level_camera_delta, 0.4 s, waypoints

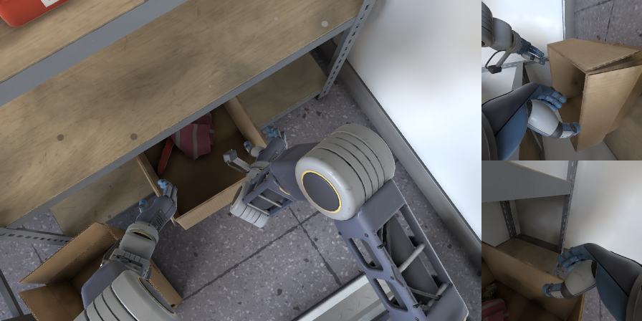R 44 1034 277, -35 75 55, 84 0 54, 46, tips 13 10 105, 18 69 105, 3 69 106, -11 69 102. L -192 1031 141, -38 71 60, -84 0 -54, 43, tips 13 -12 104, 18 -67 105, 3 -67 105, -10 -68 102. Camera 1413, 0 98 21, 100 0 0

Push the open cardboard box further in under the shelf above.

R471497408499504499526t500483500i500517500m500517500r500515500 L498480409500500500512t500506500i500494500m500494500r500494500
